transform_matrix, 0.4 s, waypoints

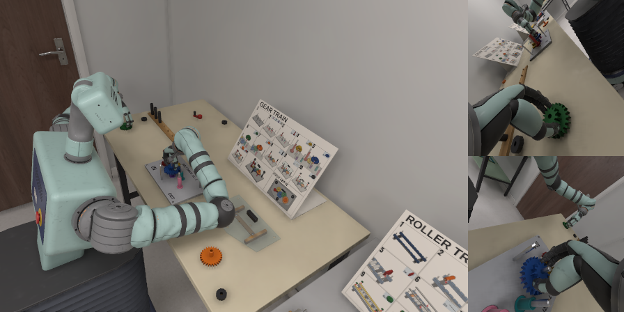R 423 112 65, 4 2 -100, -18 98 1, 26, tips 12 21 104, 20 60 105, 5 58 105. L 386 580 23, 0 0 -100, -41 91 0, 26, tips 13 -20 104, 20 -59 105, 5 -59 105. Base. Camera 58 -768 807, 49 65 -59, 82 -56 7
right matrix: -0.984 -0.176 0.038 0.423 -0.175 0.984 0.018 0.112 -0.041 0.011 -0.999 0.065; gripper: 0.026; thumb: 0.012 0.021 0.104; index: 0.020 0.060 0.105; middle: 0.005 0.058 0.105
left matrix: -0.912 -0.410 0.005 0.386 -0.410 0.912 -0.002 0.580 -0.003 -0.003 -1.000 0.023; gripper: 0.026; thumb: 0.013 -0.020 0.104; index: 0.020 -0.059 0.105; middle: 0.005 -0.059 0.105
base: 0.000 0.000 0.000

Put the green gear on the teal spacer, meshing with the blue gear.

right matrix: -0.984 -0.177 0.038 0.422 -0.176 0.984 0.018 0.111 -0.041 0.010 -0.999 0.060; gripper: 0.032; thumb: 0.012 0.017 0.104; index: 0.021 0.063 0.106; middle: 0.005 0.062 0.106
left matrix: -0.912 -0.410 0.004 0.386 -0.410 0.912 -0.002 0.580 -0.003 -0.003 -1.000 0.023; gripper: 0.012; thumb: 0.013 -0.030 0.102; index: 0.019 -0.055 0.104; middle: 0.005 -0.053 0.104
